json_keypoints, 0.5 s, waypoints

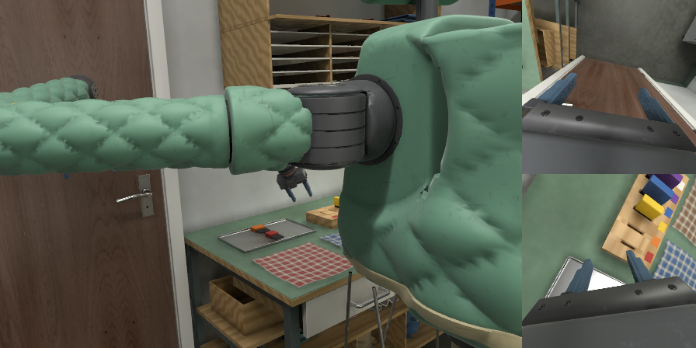R 863 -341 919, 5 -52 -85, -73 -60 33, 61. L 755 467 1159, 0 0 -100, 0 100 0, 110. Base. Camera -430 707 1346, 82 -54 -19, -56 -83 -6
{"right": {"points": [856.8, -278.2, 1021.5, 892.4, -316.5, 906.1, 833.5, -365.2, 932.5]}, "left": {"points": [755.2, 467.1, 1279.3, 755.0, 532.0, 1159.3, 755.0, 402.0, 1159.4]}, "base": [0.0, 0.0, 0.000]}

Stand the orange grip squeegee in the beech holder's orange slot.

{"right": {"points": [905.4, -225.4, 1019.8, 903.0, -215.4, 893.5, 873.8, -287.9, 914.3]}, "left": {"points": [755.0, 467.0, 1279.0, 754.8, 531.9, 1159.0, 754.9, 401.9, 1159.0]}, "base": [0.1, 0.2, 0.000]}
